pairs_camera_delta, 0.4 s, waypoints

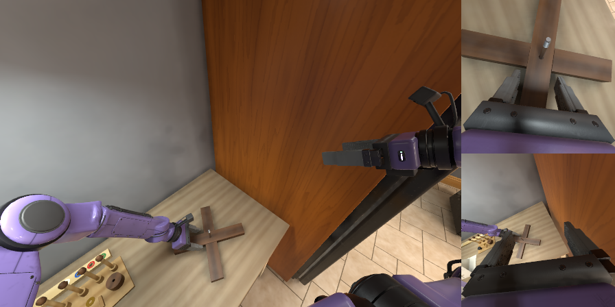R 259 -2 365, -53 5 84, 82 -23 53, 94. L -147 379 683, 56 53 64, 28 60 -75, 66. Base. Camera 1565, 0 -78 -63

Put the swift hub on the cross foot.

R: position x=+0 y=+0 z=-1 | L: position x=-36 y=-45 z=-47 rotation rx=-0.6 ry=-7.0 rz=-4.2 | base forward=+0 left=+0 turn_left=+0.0
